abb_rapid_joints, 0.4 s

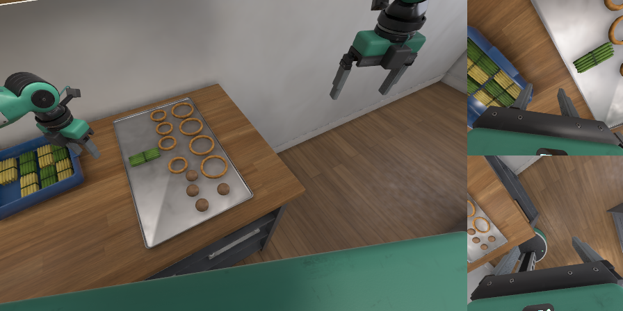R joints -21 131 24 115 124 -72 36, 489 -351 296, 0 0 -100, 0 -100 0, 110. L joints 87 62 -94 103 87 -84 19, 569 368 97, 0 1 -100, -38 -92 0, 54. Torso joints 663. Base. Camera 128 -10 586, 60 -8 -80, -14 -99 0
T_ROB_R: MoveAbsJ [-21.4,131.4,23.6,114.6,124.3,-72.1,35.6], vmax, fine, tool0;
T_ROB_R: g_MoveTo 110.0;
T_ROB_L: MoveAbsJ [86.8,61.9,-94.1,102.9,86.6,-83.7,18.9], vmax, fine, tool0;
T_ROB_L: g_MoveTo 53.7;
Set_torso [663.3];
Set_base [0.0,0.0,0.0];

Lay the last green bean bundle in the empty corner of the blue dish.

T_ROB_R: MoveAbsJ [-21.3,131.4,23.6,114.6,124.4,-72.2,35.6], vmax, fine, tool0;
T_ROB_L: MoveAbsJ [87.6,54.3,-95.2,102.6,86.6,-83.1,8.9], vmax, fine, tool0;
T_ROB_L: g_MoveTo 54.3;
